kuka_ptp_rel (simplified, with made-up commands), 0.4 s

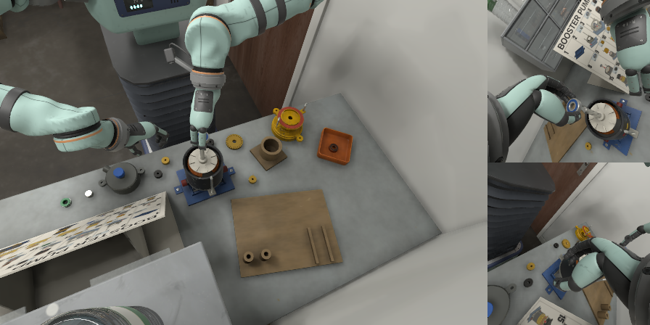R joints 92 69 -91 109 142 -56 -47, 428 -133 171, 0 0 -100, -22 98 0, 40, tips 13 13 104, 20 65 105, 5 66 105. L joints 108 45 -86 109 87 -73 92, 492 -18 253, 0 0 -100, -90 44 0, 24, tips 11 -22 104, 20 -57 105, 5 -59 105. Torso joints 229. Base. Camera 803 -100 760, -38 25 -89, 40 91 8

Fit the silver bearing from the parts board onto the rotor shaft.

R: PTP_REL {A1 0.03, A2 0.11, A3 -0.01, A4 0.09, A5 0.03, A6 0.02, A7 -0.05}
R: GRIP(40.4)
L: PTP_REL {A1 0.40, A2 -0.53, A3 -0.02, A4 0.31, A5 0.08, A6 -0.49, A7 1.04}
L: GRIP(9.2)
L: SET_thumb({thumb_x 0.6, thumb_y 4.8, thumb_z 1.1})
L: SET_index({index_x -0.1, index_y -2.0, index_z 1.0})
L: SET_middle({middle_x 0.3, middle_y -0.9, middle_z 0.1})
